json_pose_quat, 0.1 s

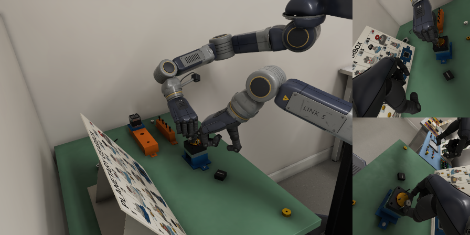R 490 -261 96, 0 5 -100, 0 100 5, 10, tips 15 30 125, 15 65 126, 6 44 72, -10 40 66, -22 41 58. L 509 -59 171, 0 0 -100, -57 82 0, 27, tips 16 -18 107, 16 -76 108, 6 -44 74, -10 -40 66, -22 -39 60. Base. Camera 846 462 607, -35 -81 -47, -90 44 -9
{"right": {"position": [0.490, -0.261, 0.096], "rotation": [0.002, -0.002, -1.000, -0.026], "gripper": 0.010, "thumb": [0.015, 0.030, 0.125], "index": [0.015, 0.065, 0.126], "middle": [0.006, 0.044, 0.072], "ring": [-0.010, 0.040, 0.066], "little": [-0.022, 0.041, 0.058]}, "left": {"position": [0.509, -0.059, 0.171], "rotation": [0.001, -0.300, 0.954, -0.001], "gripper": 0.027, "thumb": [0.016, -0.018, 0.107], "index": [0.016, -0.076, 0.108], "middle": [0.006, -0.044, 0.074], "ring": [-0.010, -0.040, 0.066], "little": [-0.022, -0.039, 0.060]}, "base": [0.000, 0.000, 0.000]}

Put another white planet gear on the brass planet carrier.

{"right": {"position": [0.490, -0.262, 0.099], "thumb": [0.015, 0.029, 0.124], "index": [0.015, 0.064, 0.126], "middle": [0.006, 0.044, 0.074], "little": [-0.022, 0.040, 0.058]}, "left": {"little": [-0.021, -0.039, 0.060]}}
